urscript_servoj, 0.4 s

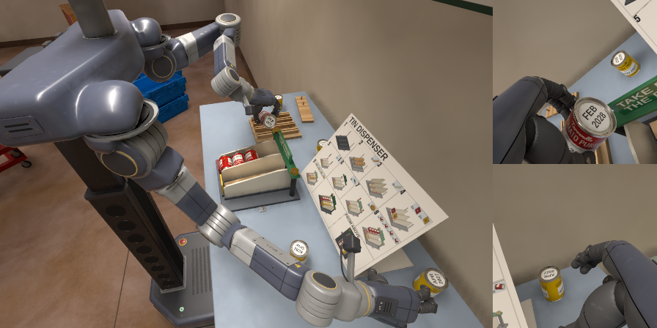R joints 19 28 35 80 -143 62 172, 580 -452 145, 59 43 -68, 72 -66 20, 81, tips 15 -1 125, 23 94 126, 7 95 125, -10 40 66, -22 39 59. L joints 28 94 -101 124 45 -105 102, 425 142 225, 12 27 -96, -97 -19 -17, 47, tips 16 -14 125, 23 -76 125, 6 -75 125, -10 -42 56, -22 -42 51. Torso joints 672. Base. Camera 247 -596 720, 9 71 -69, 98 -17 -5
servoj([0.3280, 0.4860, 0.6058, 1.3907, -2.5004, 1.0799, 3.0078]) # right
rq_move(40) # right
set_thumb([0.015, -0.001, 0.125]) # right
set_index([0.023, 0.094, 0.126]) # right
set_middle([0.007, 0.095, 0.125]) # right
set_ring([-0.010, 0.040, 0.066]) # right
set_little([-0.022, 0.039, 0.059]) # right
servoj([0.4948, 1.6379, -1.7686, 2.1665, 0.7899, -1.8304, 1.7803]) # left
rq_move(131) # left
set_thumb([0.016, -0.014, 0.125]) # left
set_index([0.023, -0.076, 0.125]) # left
set_middle([0.006, -0.075, 0.125]) # left
set_ring([-0.010, -0.042, 0.056]) # left
set_little([-0.022, -0.042, 0.051]) # left
set_torso([0.672])
set_base([0.000, 0.000, 0.0000])

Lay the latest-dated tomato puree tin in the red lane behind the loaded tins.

servoj([-0.0338, 0.6725, 1.1424, 1.2371, -2.6914, 0.8498, 3.0071]) # right
set_thumb([0.015, -0.001, 0.124]) # right
set_index([0.023, 0.095, 0.126]) # right
set_ring([-0.010, 0.041, 0.066]) # right
set_little([-0.021, 0.039, 0.059]) # right
servoj([0.0950, 1.7399, -1.9937, 2.0348, 1.0235, -1.8429, 1.8636]) # left
rq_move(169) # left
set_thumb([0.017, -0.036, 0.120]) # left
set_index([0.022, -0.065, 0.123]) # left
set_middle([0.006, -0.064, 0.122]) # left
set_little([-0.022, -0.042, 0.050]) # left
set_base([0.000, 0.000, 0.0002])
